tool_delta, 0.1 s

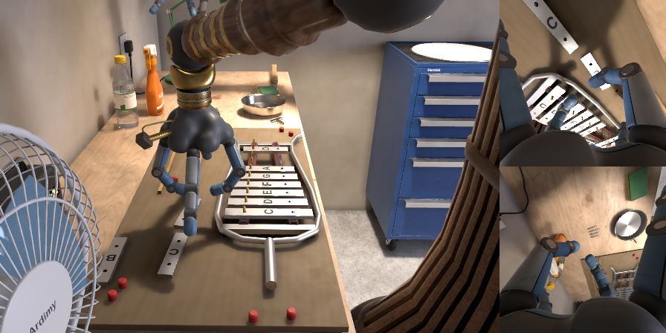R -172 190 1504, 0 100 0, 53 0 -85, 23, tips 0 -21 179, 146 0 158, 0 21 179, -144 0 159. L -94 428 747, 1 100 -1, -100 1 1, 36, tips 0 28 163, 146 0 158, 0 -28 163, -146 0 157. Base. Camera 499, 0 44 90, 100 0 0

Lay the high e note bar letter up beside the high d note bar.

R500500500t500500500i500500500m500500500r498500498 L496518504499500526499t500500500i500500500m500500500r500500500 B500500500
